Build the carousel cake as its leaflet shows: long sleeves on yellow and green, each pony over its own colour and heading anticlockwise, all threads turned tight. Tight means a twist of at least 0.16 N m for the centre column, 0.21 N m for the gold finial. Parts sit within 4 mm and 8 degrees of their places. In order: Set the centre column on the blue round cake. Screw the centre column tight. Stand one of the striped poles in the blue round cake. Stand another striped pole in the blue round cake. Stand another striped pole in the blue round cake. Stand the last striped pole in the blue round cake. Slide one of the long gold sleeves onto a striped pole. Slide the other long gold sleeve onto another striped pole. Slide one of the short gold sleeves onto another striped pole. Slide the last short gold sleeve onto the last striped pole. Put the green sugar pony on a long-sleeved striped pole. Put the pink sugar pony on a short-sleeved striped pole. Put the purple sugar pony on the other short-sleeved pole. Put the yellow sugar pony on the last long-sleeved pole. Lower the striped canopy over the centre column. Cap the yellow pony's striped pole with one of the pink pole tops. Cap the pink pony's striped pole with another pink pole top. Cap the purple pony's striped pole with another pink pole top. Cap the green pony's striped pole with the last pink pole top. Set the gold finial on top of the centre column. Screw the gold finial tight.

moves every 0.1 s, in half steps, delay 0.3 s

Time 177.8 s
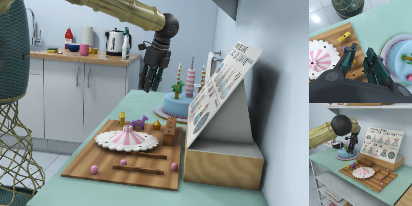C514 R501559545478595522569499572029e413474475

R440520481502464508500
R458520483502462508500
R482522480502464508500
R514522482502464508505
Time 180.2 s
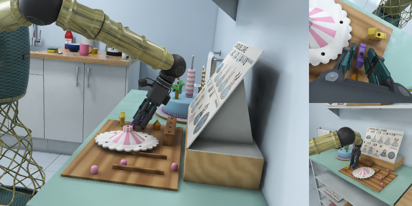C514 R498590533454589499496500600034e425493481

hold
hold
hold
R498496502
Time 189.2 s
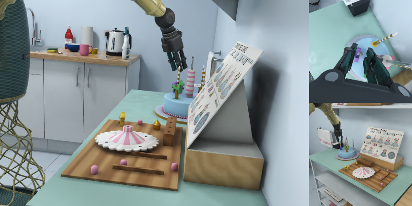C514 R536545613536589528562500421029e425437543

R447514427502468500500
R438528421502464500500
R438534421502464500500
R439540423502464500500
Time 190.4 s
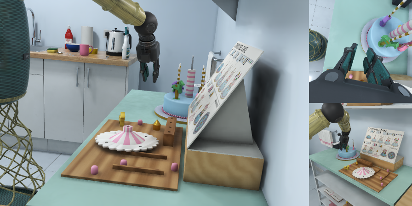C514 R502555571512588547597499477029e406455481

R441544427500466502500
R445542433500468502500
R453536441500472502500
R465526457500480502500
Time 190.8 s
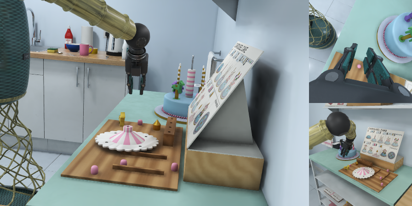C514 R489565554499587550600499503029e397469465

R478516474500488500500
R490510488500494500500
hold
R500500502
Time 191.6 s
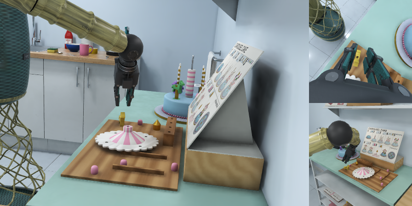C514 R479572542489586549598500522029e389478455

R500550500
R500560500e518526502
R500556502e516528500
R498544502
R500530500
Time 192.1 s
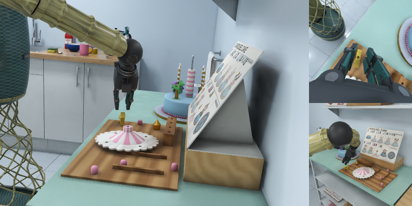C514 R479579541489586549598500522029e392481456

R500514500
hold
hold
R500498502498500500471
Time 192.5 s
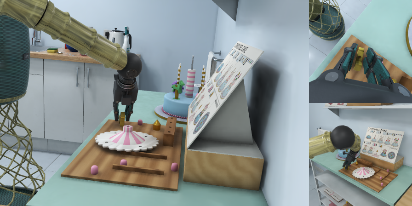C514 R479587541489586549598500522029e394484456

hold
hold
hold
R498496500
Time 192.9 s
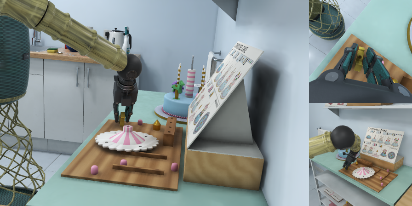C514 R479588541489587549598500522021e394484456

R498482500
R500464502
R500456502
R500458502
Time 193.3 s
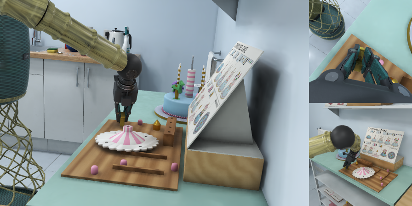C514 R479587541489587549598500522016e394484456

R500468502
R500478502
R500488500
R500496500
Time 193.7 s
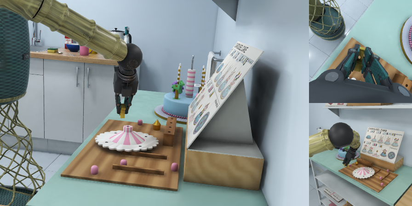C514 R479579542489587549598500522016e392480456

hold
hold
R474488508500510500500
R446476513500522500500e441490471
R430464517500530500500
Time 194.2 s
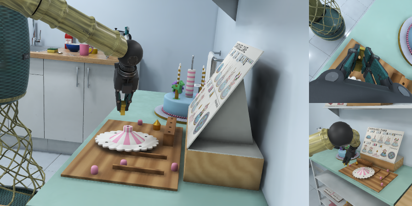C514 R479577541489587549598500522016e391479456

R432460523502536500500
R465460535500538500500
R499460544500538502500
R537460555500538502500
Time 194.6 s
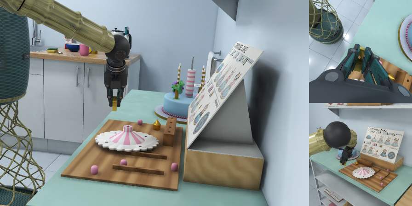C514 R470572544496587550600500508016e381477451

R561460563500538500500
R569460563500538500500
R571460563500538500500
R571458563500538498500e552420591
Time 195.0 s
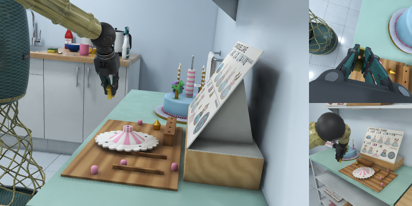C514 R469564553511586549598500479016e377466454

R573458565500538498500
R573458565500538498500
R573458563500540498500
R571458563500540498500
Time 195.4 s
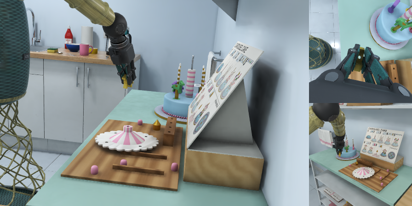C514 R484555566523587544588501452016e389448472

R571458563500538498500
R571460563500538500500
R573460563500540500500
R573458565498540498500
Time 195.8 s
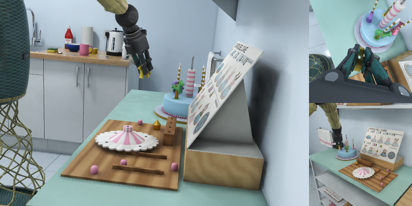C514 R501545582536587534567501426016e399427507

R571458565498538498500
R569462565500538498500
R571468563500538498500e519496638
R571476563498538498500e523510638
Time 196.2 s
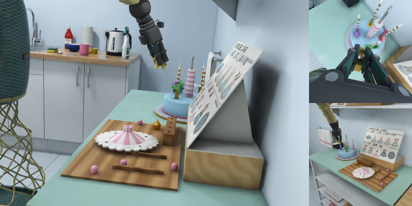C514 R515538593543587523546501411016e403420531

R571484563498540500500
R571492563500540498500
R571498563500538498500
R571500563500538498500
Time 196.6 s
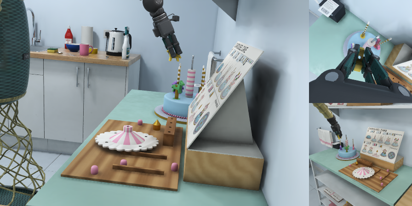C514 R533531608548587508515500401016e409420567

R571500565500538498500e544570597
R569500565498538498500e557582565
R569500561498538500500e567594541
R565500547500538498500e567598529
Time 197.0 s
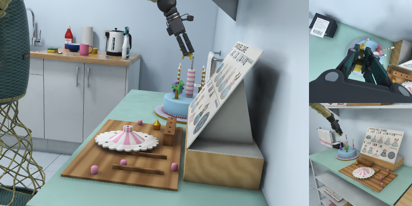C514 R548530622548587493485501401016e418433591

R555502531500538498500e558598523
R534500493500538498500e546574503
R515500458500538498500e528540489
R501498426500538498500e514508482
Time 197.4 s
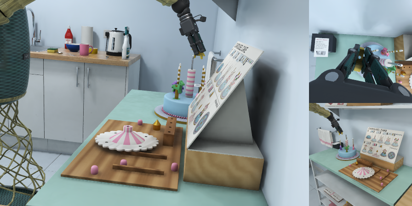C514 R563530633544587479457500410016e432454598

R490498414500538500500
R488500420500532502500
R491504436500526502500
R495512460498516500500
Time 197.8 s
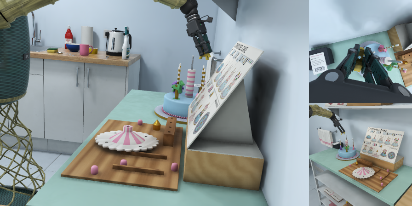C514 R566530626538587468436500423016e435458596

R498518484498508500500
R498514496
hold
hold
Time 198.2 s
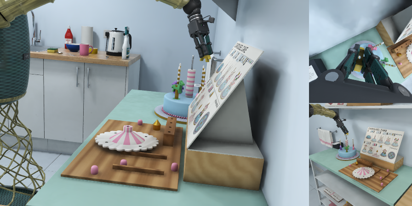C514 R564531612531587462422500437016e435456593

hold
R500514502
R500528502
R502526500
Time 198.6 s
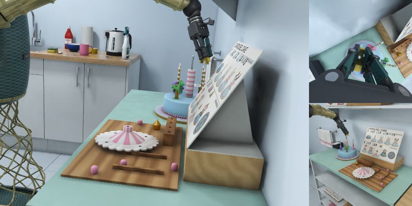C514 R564533611530587461421500438016e436457593

R502516500
R498512500
R498518502
R500534500
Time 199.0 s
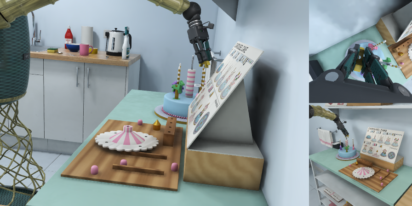C514 R564538611530587461421500438016e437459593

R500552500
R502566498e514526498
R500570498
R500564498
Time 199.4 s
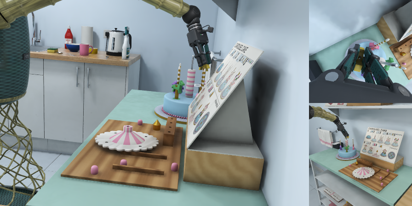C514 R564542611530587461421500438016e437460594

R500554500e514524492
R500538502e514520484
R500526498e510514486
R498514500e506506492
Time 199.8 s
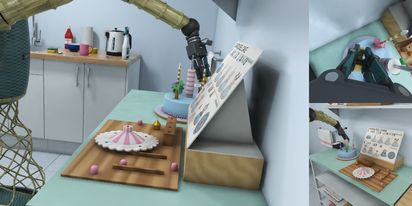C514 R564557611530587461421499438016e440466594

hold
hold
hold
hold
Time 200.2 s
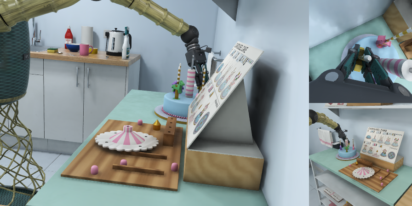C514 R564563611530587461421500438016e442469592

hold
R500498500500500500513
hold
hold
hold
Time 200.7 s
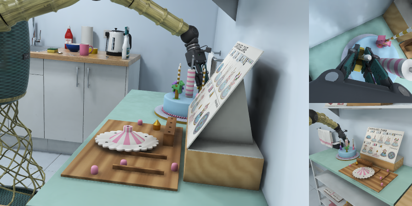C514 R564563611530587461421500438016e442469592

R500484500
R500456500
R498424500
R498402502
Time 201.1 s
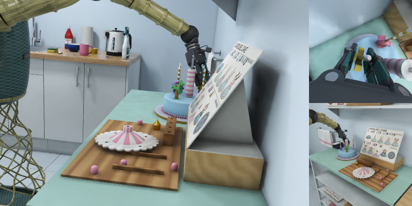C514 R564563611530587461421500438029e442469591

R502402496
R510420488500498502500
R525448468500494502500e507502472
R547478443500490502500e521526458
